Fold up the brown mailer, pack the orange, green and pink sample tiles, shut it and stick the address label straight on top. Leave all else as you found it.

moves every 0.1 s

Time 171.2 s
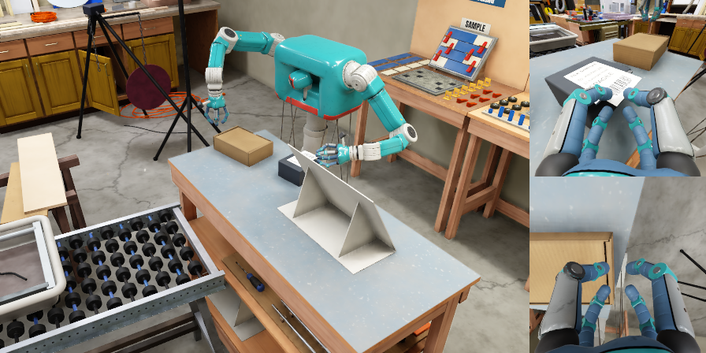C532 R441730741500600500499500600033t500477623i523500623m500523623r477500623e450659810 L551741682404521518498431572024t500519623i518500623m500482623r481500623e650742727

L491499503
hold
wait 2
Lt500495500i495500500m500505500r505500500
L500499500
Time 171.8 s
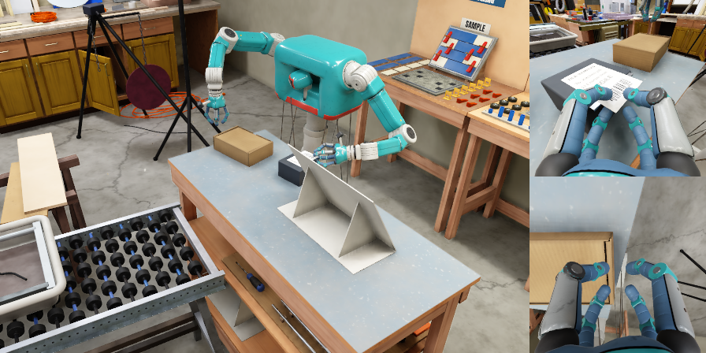C532 R441730741500600500499500600033t500477623i523500623m500523623r477500623e450659810 L550742683404521518498431572023t500518623i518500623m500482623r482500623e649742727

Lt500495500i494500500m500506500
Lt500495500i494500500m500506500r505500500
Lt500495500i494500500m500506500r505500500
L500498501t500495500i494500500m500506500r505500500
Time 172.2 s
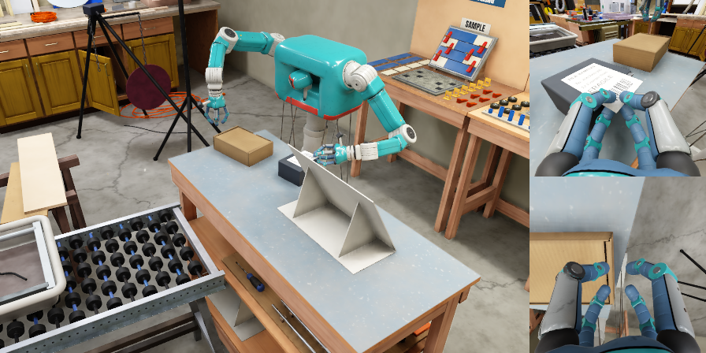C532 R441730741500600500499500600033t500477623i523500623m500523623r477500623e450659810 L550742683404521518498431572010t500511623i511500624m500489624r487500623e649742727

Lt500495500i494500500m500506500r505500500
Lt500495500i494500499m500506499r505500500
Lt500495500i498500499m500502499r506500500
Lt500497498i494500497m500506497r504500498
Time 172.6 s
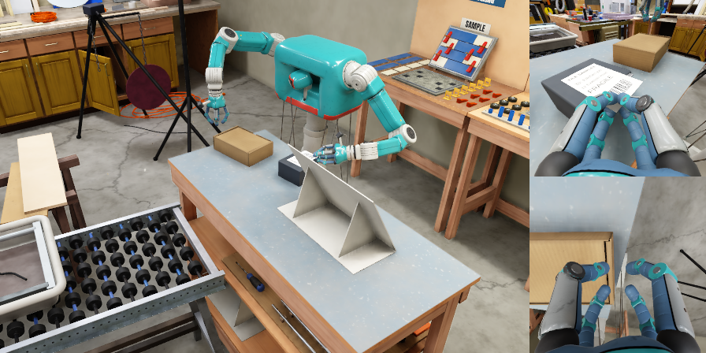C532 R441730741500600500499500600033t500477623i523500623m500523623r477500623e450659810 L550741683404521518498431572002t500507624i508500625m500492625r491500624e649742727

Lt500494496i489500494m500511494r509500495
Lt500493495i487500493m500513493r511500493
Lr510500493
hold
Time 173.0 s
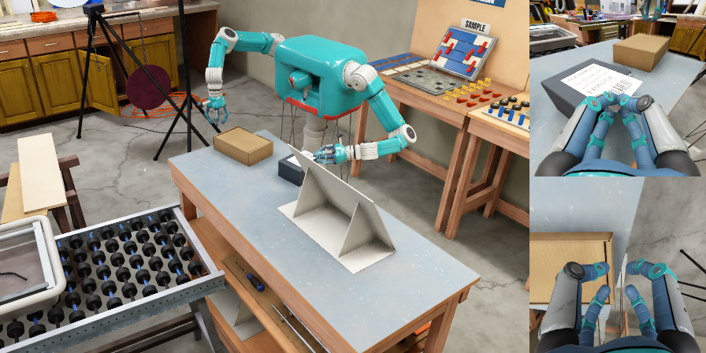C532 R441730741500600500499500600033t500477623i523500623m500523623r477500623e450659810 L550741683404521518498431572000t500507623i507500624m500493624r492500623e649742727

L500496499502500499500t500494496r509500494
L499492497506500497500
L496486495511499494500
L494480492516499491500
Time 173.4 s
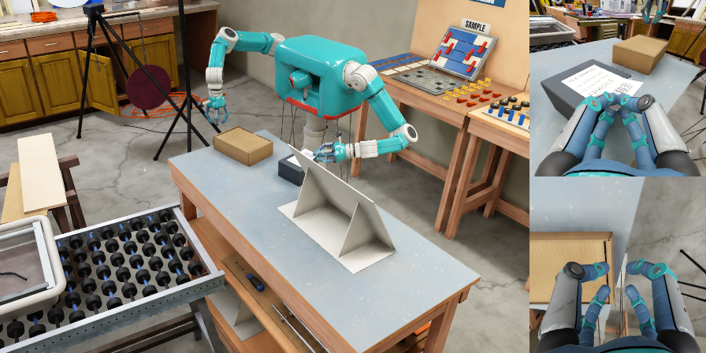C532 R441730741500600500499500600033t500477623i523500623m500523623r477500623e450659810 L549739682405524519494425566000t500507623i507500624m500494623r493500622e649739722

L493476490519498490500
L491476490519497489500
L493475493519497488500
L495474495520497488500
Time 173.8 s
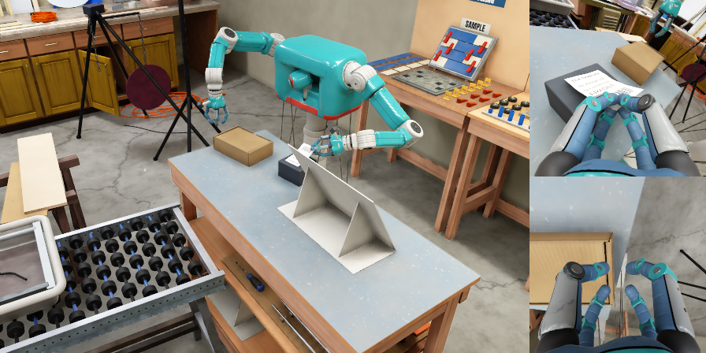C532 R441731741500600500499500600033t500477623i523500623m500523623r477500623e450659810 L546729678409533524479412542000t500507623i507500624m500494623r493500622e650728709

L494469498516497491500
L491460503508498495500
L481462512503500498500
L468478523502500498500
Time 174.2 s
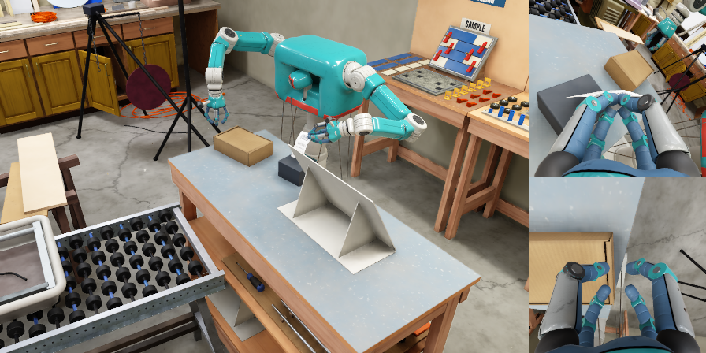C532 R441730741500600500499500600033t500477623i523500623m500523623r477500623e450659810 L541714680412538528469409527000t500507623i507500624m500494623r493500622e648717699

L459491529503499498500
L456499531503499498500t500494497i488501493m499510494
L456502531502499498500i488501493
L456504531502500498500i488501493m499510494
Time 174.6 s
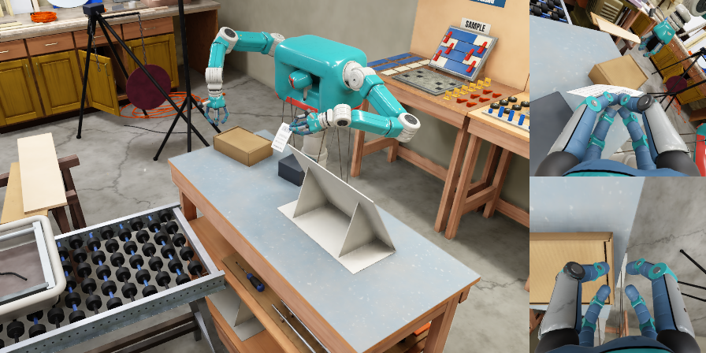C532 R441730741500600500499500600033t500477623i523500623m500523623r477500623e450659810 L522713692413540528466409523000t500507623i507500624m500494623r493500622e637712690

L456507530501499500500i488502493m499510494
L457511529498499502500i488502493m499510494
L458511531496499504500i488502493m499510494
L459508534496499504500i488502493m499510494
